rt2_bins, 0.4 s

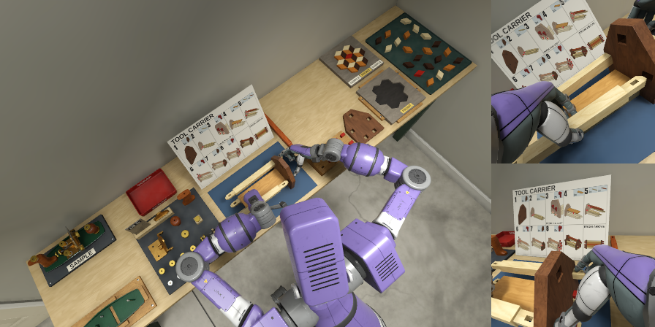R 505 -245 103, -2 64 -77, 100 -3 -5, 61, tips 15 -5 124, 15 99 125, 6 44 74, -10 40 66. L 454 -51 87, -7 -7 -99, -99 10 6, 18, tips 17 -32 125, 23 -66 124, 4 -64 124, -10 -40 66. Base. Camera 178 108 1349, 33 -16 -93, -61 -79 -8

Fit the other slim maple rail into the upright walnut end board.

0 128 129 126 128 130 128 93 128 128 128 128 128 128 128 128 128 128 128 128 128 120 128 128 129 128 247 128 128 128 128 128 128 128 128 128 128 128 128 128 128 128
